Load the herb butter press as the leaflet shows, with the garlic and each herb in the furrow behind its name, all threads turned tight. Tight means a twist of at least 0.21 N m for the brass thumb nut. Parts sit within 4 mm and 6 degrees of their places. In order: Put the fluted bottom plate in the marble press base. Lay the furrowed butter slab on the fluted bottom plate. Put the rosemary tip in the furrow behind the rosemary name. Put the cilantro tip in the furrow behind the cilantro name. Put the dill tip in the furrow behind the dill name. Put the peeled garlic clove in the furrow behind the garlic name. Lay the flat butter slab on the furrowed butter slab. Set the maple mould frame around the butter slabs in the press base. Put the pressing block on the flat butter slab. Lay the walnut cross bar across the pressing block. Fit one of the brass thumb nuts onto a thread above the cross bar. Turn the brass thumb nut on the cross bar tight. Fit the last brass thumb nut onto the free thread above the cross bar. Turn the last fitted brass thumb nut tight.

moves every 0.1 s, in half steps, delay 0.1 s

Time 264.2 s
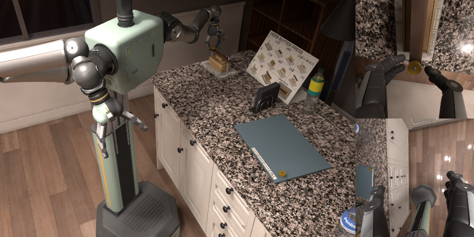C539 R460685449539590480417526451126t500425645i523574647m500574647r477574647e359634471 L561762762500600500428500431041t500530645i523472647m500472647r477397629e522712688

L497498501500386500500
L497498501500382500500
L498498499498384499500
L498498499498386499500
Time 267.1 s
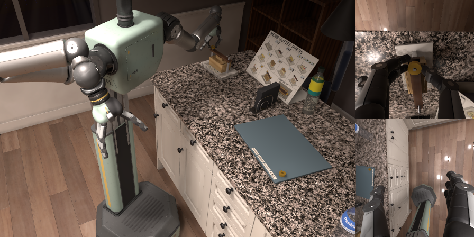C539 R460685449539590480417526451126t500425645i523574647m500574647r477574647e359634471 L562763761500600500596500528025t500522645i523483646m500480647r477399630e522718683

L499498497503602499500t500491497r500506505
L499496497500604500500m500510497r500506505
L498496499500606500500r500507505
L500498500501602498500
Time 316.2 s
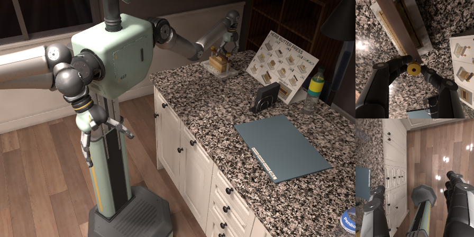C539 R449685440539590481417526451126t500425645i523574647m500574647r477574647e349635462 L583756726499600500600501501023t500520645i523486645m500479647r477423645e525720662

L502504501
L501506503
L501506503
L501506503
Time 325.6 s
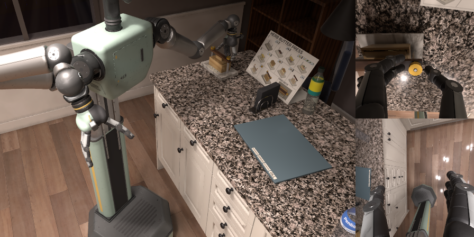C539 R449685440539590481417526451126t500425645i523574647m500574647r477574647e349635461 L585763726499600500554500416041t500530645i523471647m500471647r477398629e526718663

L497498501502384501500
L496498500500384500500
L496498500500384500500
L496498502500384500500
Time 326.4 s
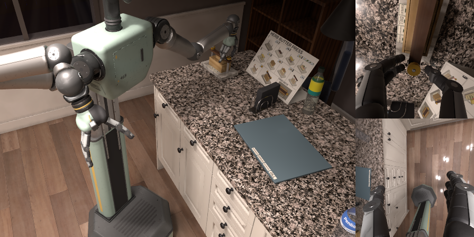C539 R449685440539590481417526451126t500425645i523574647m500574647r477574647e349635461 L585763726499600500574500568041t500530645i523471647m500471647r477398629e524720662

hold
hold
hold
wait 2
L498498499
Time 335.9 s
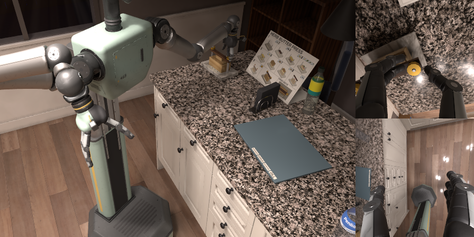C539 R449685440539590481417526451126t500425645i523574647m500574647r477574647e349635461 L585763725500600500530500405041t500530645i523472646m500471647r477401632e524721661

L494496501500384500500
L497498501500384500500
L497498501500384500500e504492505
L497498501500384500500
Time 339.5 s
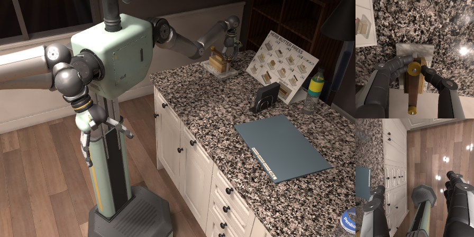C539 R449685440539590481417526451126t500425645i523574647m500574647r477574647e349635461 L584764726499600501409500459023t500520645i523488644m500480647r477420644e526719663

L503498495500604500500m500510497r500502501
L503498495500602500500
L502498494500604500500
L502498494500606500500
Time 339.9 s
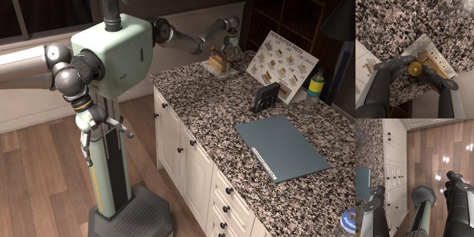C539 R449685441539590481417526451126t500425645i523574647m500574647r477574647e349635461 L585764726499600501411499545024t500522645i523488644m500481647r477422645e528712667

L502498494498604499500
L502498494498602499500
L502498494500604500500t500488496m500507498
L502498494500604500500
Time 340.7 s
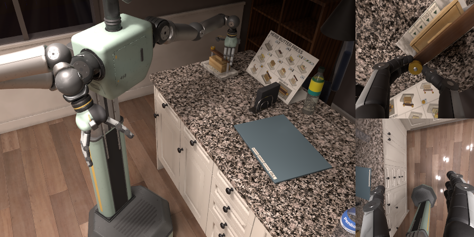C539 R449685441539590481417526451126t500425645i523574647m500574647r477574647e349635461 L585764726499600501547500588023t500522645i523488644m500482647r477422645e526696678

L500498496500602500500
L500498496501602498500e501484506
L499498494501602498500m500509497
L499498497500596500500
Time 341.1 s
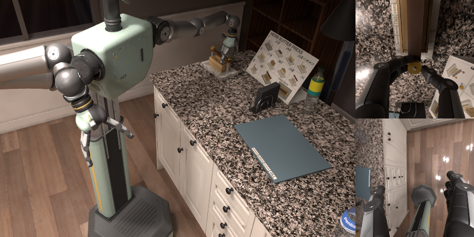C539 R449685440539590481417526451126t500425645i523574647m500574647r477574647e349635461 L585764725499600501592500539023t500521645i523488644m500480647r477422645e526693679

L499498497500560500500
L499496497498520499500
L499498497
Lt500492497i500502499m500512496e500508496
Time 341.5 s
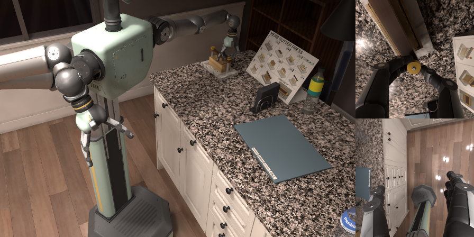C539 R449685440539590481417526451126t500425645i523574647m500574647r477574647e349635461 L585764725499600500600501502023t500519645i523487645m500479647r477422645e527690680

hold
hold
L497498498500500500500
hold
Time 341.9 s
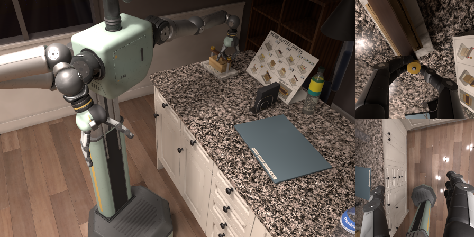C539 R449685440539590481417526451126t500425645i523574647m500574647r477574647e349635461 L585764725499600500600501501023t500520645i523488644m500479647r477422645e526691680

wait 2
Lt500493498i500501500m500510497
L499496497t500497499m500504499
L499496497501496498500t500501500i500499500m500499500
hold
Lt500501500i500499500
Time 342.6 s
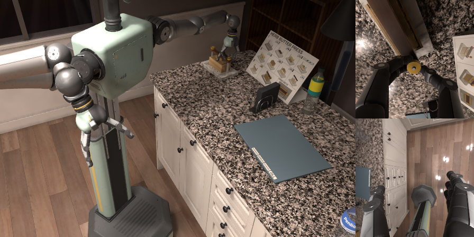C539 R449685440539590481417526451126t500425645i523574647m500574647r477574647e349635461 L585764725499600500600501501025t500520645i523487645m500478647r477422645e526691680

Lt500501500i500499500m500500499
Lt500503500i500498500m500498500
Lt500506500i500491500m500494500r500494497
L498498499t500508500i500485501m500492500r500486492
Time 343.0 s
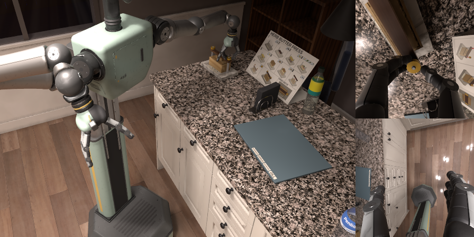C539 R449685440539590481417526451126t500425645i523574647m500574647r477574647e349635461 L585764725500600500600500502029t500522645i523485645m500476647r477422645e526691680

Lm500495500r500484491
Li500493501m500499500r500485490
Li500498501r500488491
L497498501500496500500
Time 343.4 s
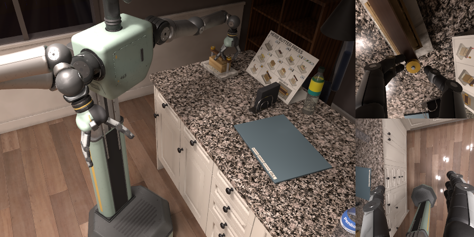C539 R449685440539590481417526451126t500425645i523574647m500574647r477574647e349635461 L585764725500600500600500503041t500529645i523472646m500470647r477404635e526691680

L497498501500460500500t500501500m500501500r500495496
L497496498500416500500
L497496498499392502500r500499499e500520493
L498496499499386502500
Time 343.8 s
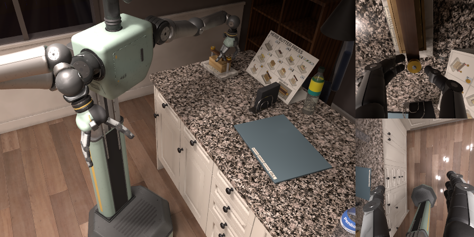C539 R449685440539590481417526451126t500425645i523574647m500574647r477574647e349635461 L585764725500600501590500544041t500530645i523472646m500471647r477398629e526692679

L498498499500386500500
L497498501500386500500r500498498e501526487
L497496501500384500500
L497498498500384500500e505536477
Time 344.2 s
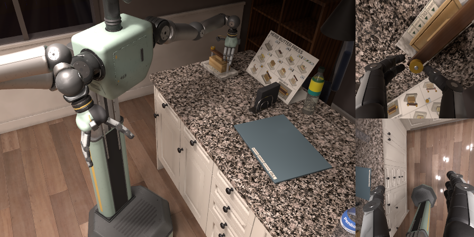C539 R449685440539590481417526451126t500425645i523574647m500574647r477574647e349635461 L585763725500600500524500597041t500530645i523472646m500471647r477400631e526697677

L497498498500386500500
L497498501499388502500
L497498501500386500500
L497498501500384500500
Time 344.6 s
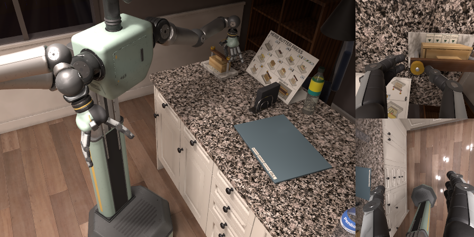C539 R449685440539590481417526451126t500425645i523574647m500574647r477574647e349635461 L585763725499600501433499574041t500530645i523472646m500471647r477400631e528707670

L497498501500386500500
L497496501500384500500
L496498500500384500500
L497498501500386500500
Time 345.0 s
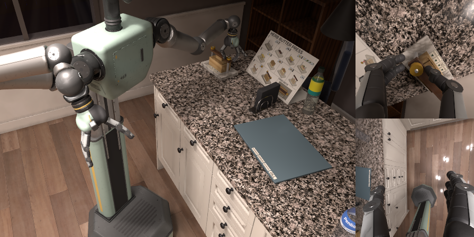C539 R449685440539590481417526451126t500425645i523574647m500574647r477574647e349635461 L585763725499600500400499506041t500530645i523472646m500471647r477400631e528713666

L497498501500388500500
L497498501500384500500
L497500501500384500500
L497498501500388500500
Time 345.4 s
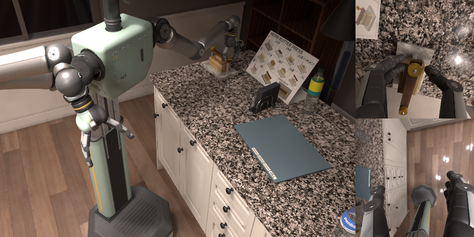C539 R449685440539590481417526451126t500425645i523574647m500574647r477574647e349635461 L585763725499600500431499428041t500530645i523472646m500471647r477400631e526719662

L496498500500386500500
L496498500502386501500
L497498501502386501500
L497498501501386498500
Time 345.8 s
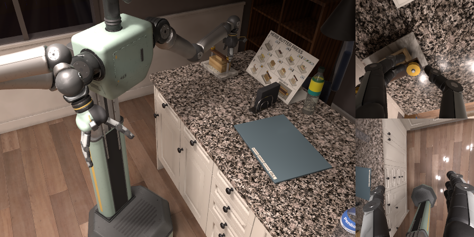C539 R449685440539590481417526451126t500425645i523574647m500574647r477574647e349635461 L585764725499600500511500401041t500530645i523472646m500471647r477400631e525721661

L496496502501386498500
L496498500500384500500
L497498501500384500500
L497498501500388500500
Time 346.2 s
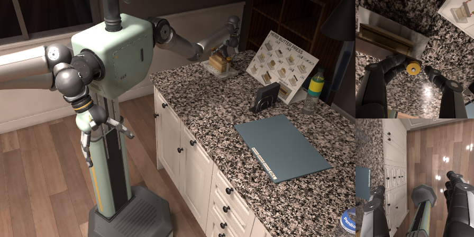C539 R449685440539590481417526451126t500425645i523574647m500574647r477574647e349635461 L585764725499600500583501444041t500530645i523472646m500471647r477400631e524721662

L497496501500424500500
L496498500500470500500
hold
hold
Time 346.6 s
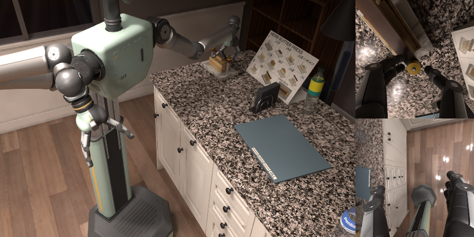C539 R449685440539590481417526451126t500425645i523574647m500574647r477574647e349635461 L585764725499600501599501487041t500530645i523472646m500471647r477400631e525719663

Lt500499500i500501500m500502500r500498498
L494498501t500495500i500504500m500505500
Lt500492500i500508500m500508500
L496498500500508500500t500489500i500510500m500510500
L497498498500544500500t500495500i500505500m500506500
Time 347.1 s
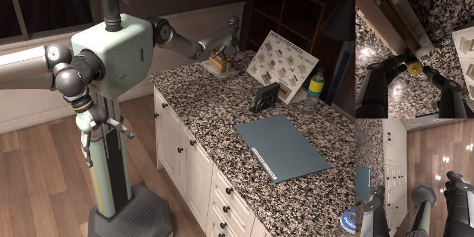C539 R449685440539590481417526451126t500425645i523574647m500574647r477574647e349635461 L585764725499600501599501486030t500525645i523477647m500477647r477400632e525719663

L498498499500582500500t500499500i500505500m500506500
L497498501500600500500t500497499i500501500m500504499
L497498501500602500500t500494498i500503499m500507498r500499499
L498498499500604500500t500490497i500505498m500509497r500503502
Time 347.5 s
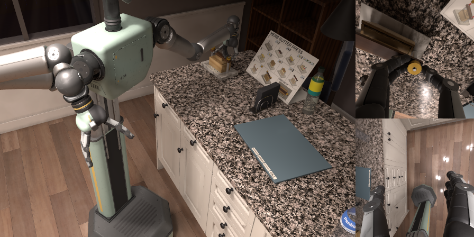C539 R449685440539590481417526451126t500425645i523574647m500574647r477574647e349635461 L584763725499600501566501425026t500522645i523482646m500479648r477400632e524721662

L500498500498604499500t500490496i500505498m500510496r500506505
L500498500498604499500t500490497i500505499m500511496r500506505
L498498499501604498500m500512496r500504503
L500498500501602498500r500504502
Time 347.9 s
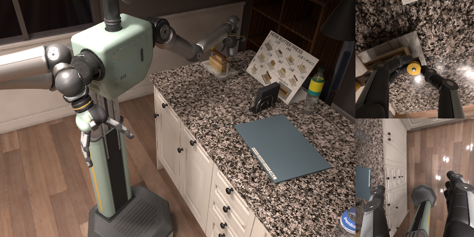C539 R449685440539590481417526451126t500425645i523574647m500574647r477574647e349635461 L584764725499600500503500400024t500520645i523487645m500478647r477407637e524722661

L501498498500602500500r500503502
L501498498500602500500r500503502e511484505
L501498498500604500500m500513496r500505503
L502498497500604500500r500503502
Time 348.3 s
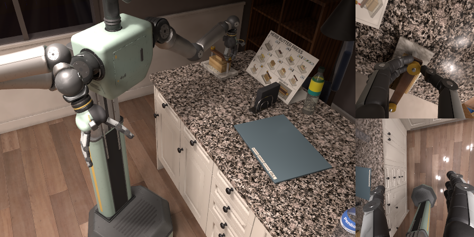C539 R449685440539590481417526451126t500425645i523574647m500574647r477574647e349635461 L584764725499600501432500427024t500520645i523488645m500478647r477411640e525721661

L500498496498602499500
L500498496498602499500r500502501
L500498496500602500500r500501500
L500498496500602500500
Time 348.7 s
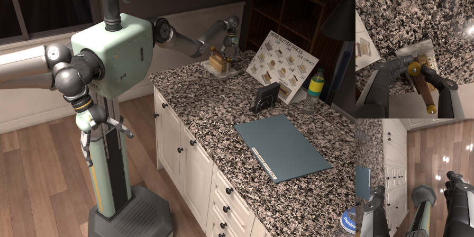C539 R449685441539590481417526451126t500425645i523574647m500574647r477574647e349635461 L584764726500600501400500496023t500520645i523488645m500479647r477415642e527717663

L502498494500604500500r500502501
L500498493500604500500m500511497r500504502
L500498493500600500500e502462530
L500498493500604500500
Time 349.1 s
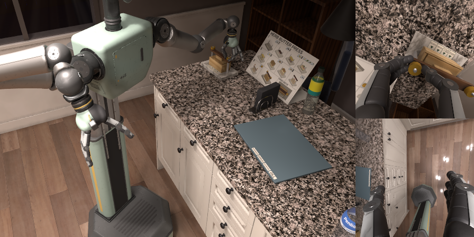C539 R449685441539590481417526451126t500425645i523574647m500574647r477574647e349635461 L584764726499600501426499567023t500522645i523488645m500481647r477418643e527712667

L499498494498604499500m500508497r500502501
L499498494500602500500
L500498493500602500500
L500498493500602500500t500488496r500502501
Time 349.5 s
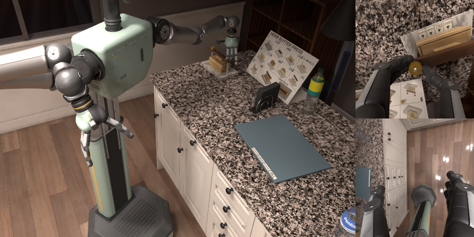C539 R449685441539590481417526451126t500425645i523574647m500574647r477574647e349635461 L584764726500600502495498600023t500523645i523488645m500482647r477420644e527703674

L499498494500602500500
L499498494500604500500e500474512
L499498494500596500500m500507498r500501500
L499498494498560499500
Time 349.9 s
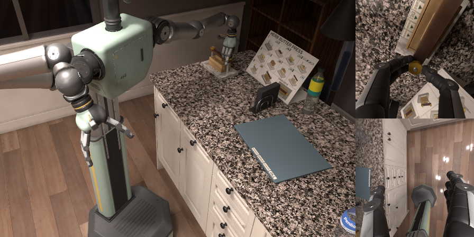C539 R449685441539590481417526451126t500425645i523574647m500574647r477574647e349635461 L584764726499600501567499575023t500523645i523488645m500482646r477421645e526696678

L499498494498520499500r500501500
hold
L500498493
L498496496500500500500
hold
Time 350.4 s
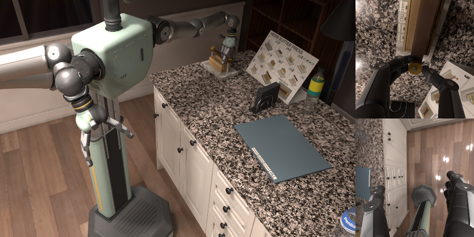C539 R449685441539590481417526451126t500425645i523574647m500574647r477574647e349635461 L584764726500600501579500561024t500522645i523488645m500481647r477422645e526694679

hold
hold
hold
L497496498500500500500
hold
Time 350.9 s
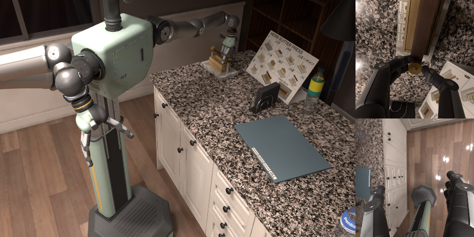C539 R449685441539590481417526451126t500425645i523574647m500574647r477574647e349635461 L584764726500600501579500561024t500522645i523488645m500481647r477423645e526694679

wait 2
Lt500492498m500506499
L498496496t500498500m500502500
Lt500501500m500499500
Li500499500
L498498496500496500500t500500499i500498500
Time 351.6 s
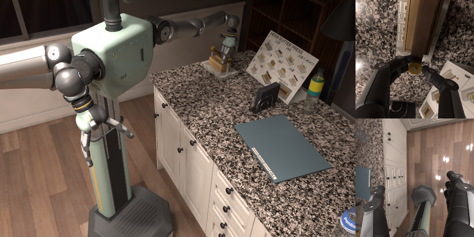C539 R449685440539590481417526451126t500425645i523574647m500574647r477574647e349635461 L584764726500600501580500561026t500524646i523488645m500480647r477423645e526694679

Lt500500499m500499499
Lt500503499i500496500m500496499
Lt500506499i500489501m500493500r500491495
L497498501t500508499i500487501m500492500r500484491
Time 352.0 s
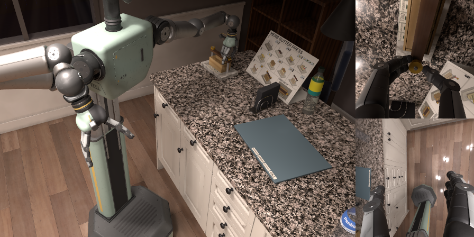C539 R449685440539590481417526451126t500425645i523574647m500574647r477574647e349635461 L585764725499600501579500562029t500526645i523486645m500479646r477423645e526694679

Lt500505500i500489501m500495500r500483490
Lt500501500i500493501r500485490
Lr500490493
L497496501501490498500r500493495
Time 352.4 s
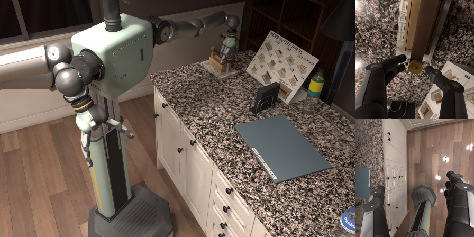C539 R449685440539590481417526451126t500425645i523574647m500574647r477574647e349635461 L584764726499600500579500562042t500531645i523473646m500472647r477403634e526694679

L497496498500452500500
L497498498498416499500
L497498498498400499500r500498498e500524488
L497498498497396501500
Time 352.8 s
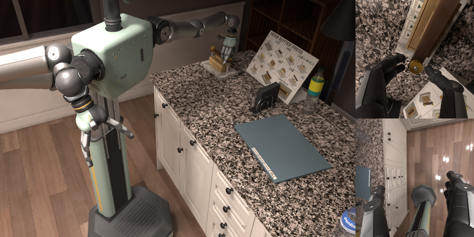C539 R449685440539590481417526451126t500425645i523574647m500574647r477574647e349635461 L585764725500600501554500584041t500531645i523472646m500472647r477399631e526695679

L499498497497396501500e505530482
L499498497499396502500
L498498499500398500500e509546468
L497496501500396500500
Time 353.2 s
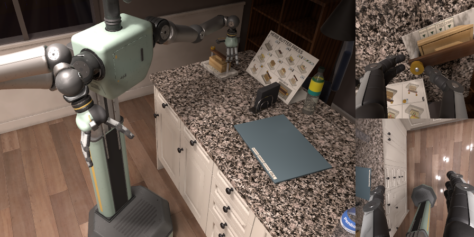C539 R449685440539590481417526451126t500425645i523574647m500574647r477574647e349635461 L585764725500600500468500595041t500531645i523472646m500472647r477399631e527704673

L496498500497396501500
L496498500499396502500
L497498501500398500500
L497498501500398500500
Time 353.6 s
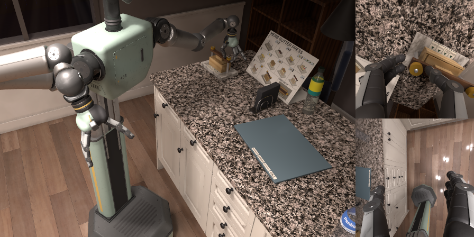C539 R449685440539590481417526451126t500425645i523574647m500574647r477574647e349635461 L584764725500600500410500545041t500531645i523472646m500472647r477399631e528713667

L497498501500396500500
L498498499500406500500
L498498499500444500500
L497498501
